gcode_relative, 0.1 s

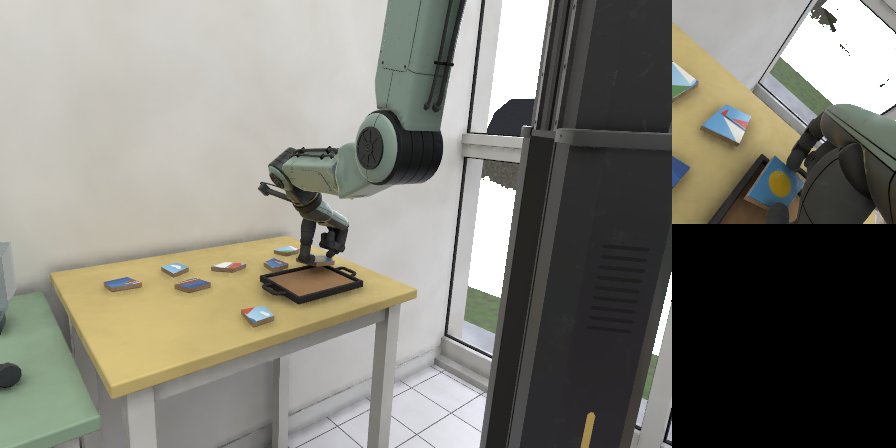R 291 -402 798, 0 0 -100, -55 -84 0, 26, tips 22 25 129, 22 87 131, 8 54 76, -14 52 68. Camera 94 597 1138, 16 -96 -24, -98 -17 4

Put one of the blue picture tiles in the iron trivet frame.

G91 G1 X0.2 Y0.0 Z-4.6 A0.0 B0.0 C0.0 S10.8
